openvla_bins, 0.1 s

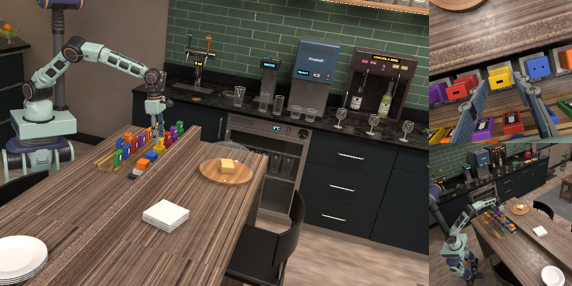R -257 -28 1844, 5 94 34, -27 34 -90, 53. Base. Camera 842, 12 -91 -39

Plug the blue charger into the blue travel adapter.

129 124 126 128 128 128 98 128 128 128
